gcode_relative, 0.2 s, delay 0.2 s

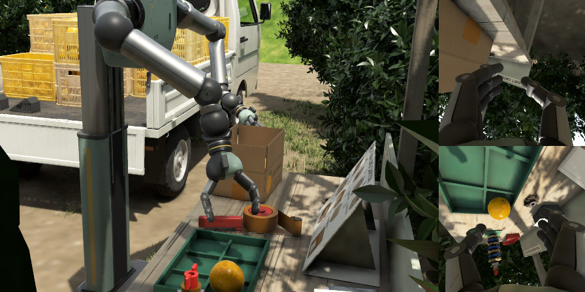R 586 -604 178, 36 -41 -84, 89 43 16, 94, tips 0 -57 145, 23 54 147, 0 55 147, -23 55 147. L 456 327 127, 77 -44 -46, 39 90 -22, 32, tips 0 25 144, 23 -23 146, 0 -24 147, -23 -24 146. Base. Camera 891 -1725 683, -28 92 -28, 95 30 3

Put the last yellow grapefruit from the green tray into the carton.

T1 G91 G1 X4.8 Y-29.7 Z-22.4 A0.0 B0.1 C-0.3 S94.2
T2 G91 G1 X0.0 Y0.0 Z0.0 A0.0 B0.0 C0.0 S32.0
